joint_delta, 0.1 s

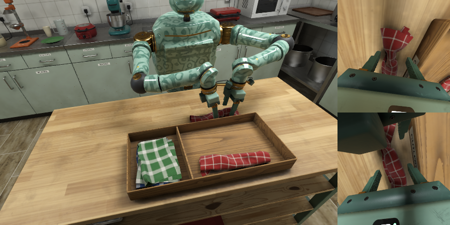R joints 88 14 -76 95 113 -108 24, 488 28 57, -1 23 -97, 100 -2 -1, 73. L joints 104 36 -96 108 119 -93 8, 485 112 50, -1 -13 -99, 100 -2 0, 70. Torso joints 228. Base. Camera 1115 -276 606, -77 11 -63, 19 98 -6

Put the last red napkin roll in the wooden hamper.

R507479492477503494503499 L492528515509503513474500 B500500500
